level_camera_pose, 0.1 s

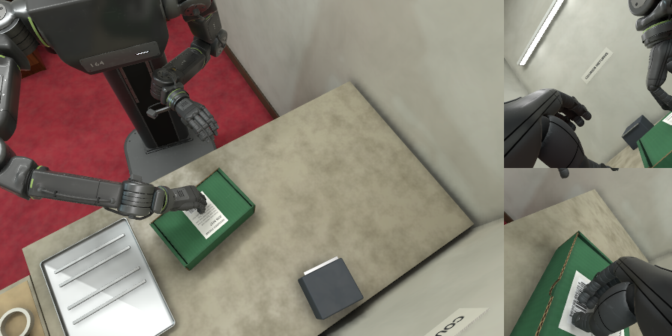R -142 862 262, 7 99 -12, 87 -1 49, 12, tips 13 27 105, 17 51 105, 3 52 105, -10 53 102, -23 54 92. L -107 790 431, 57 57 -59, -35 82 46, 60, tips 13 -3 104, 18 -76 105, 4 -75 105, -10 -76 102, -23 -75 91. Base. Camera 950, 2 92 40, 100 -3 0
R464715315507599488587499549012t500500500i500500500m500500500r500500500l500500500 L473697358557557441465582546060t500500500i500500500m500500500r500500500l500500500 B500500500

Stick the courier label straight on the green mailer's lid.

R463712315507599488587500549020t500495500i501509500m500505500r500505500l500505500
